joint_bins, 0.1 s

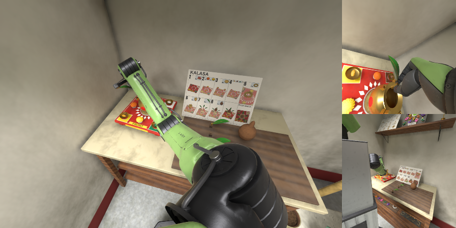R joints 46 25 84 -91 -2, 647 -412 987, -1 -32 -95, 96 -27 8, 0, tips 15 36 124, 16 55 126, 6 45 62, -11 43 56. Torso joints 652. Base. Head -50 45. Camera 103 -62 1410, 46 -54 -71, -77 -64 0

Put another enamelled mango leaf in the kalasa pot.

128 128 128 128 128 1 128 128 128 128 128 128 128 128 128 128 128 128 128 128 128 128 128 128
